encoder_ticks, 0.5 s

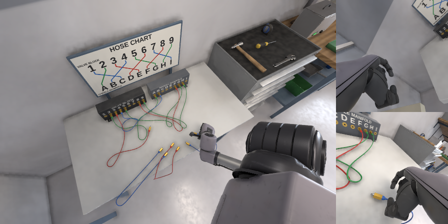R joints -41 10 106 -33 -65 111, 175 -422 37, 13 1 -99, 6 -100 0, 12, tips 16 27 108, 23 65 110, 5 43 75, -11 40 66, -27 38 60. L joints -25 15 140 0 -50 0, 406 311 296, 48 16 -86, -87 21 -45, 12, tips 16 -28 108, 23 -66 109, 5 -43 74, -11 -40 66, -27 -38 59. Torso joints 601. Base. Head -58 62. Camera 194 -55 896, 25 -40 -88, -85 -52 0
1585,2166,3255,1674,1310,3305,12,16,27,108,23,65,110,5,43,75,-11,40,66,-27,38,60,1763,2222,3641,2049,1482,2050,12,16,-28,108,23,-66,109,5,-43,74,-11,-40,66,-27,-38,59,601,0,0,2048,1384,2754

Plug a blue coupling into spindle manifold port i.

1653,2132,3159,1652,1302,3361,12,16,27,108,22,65,109,5,43,75,-11,40,66,-27,37,60,1763,2224,3641,2050,1482,2051,12,16,-28,108,23,-66,109,5,-43,74,-11,-40,66,-27,-38,59,602,0,0,2048,1385,2754
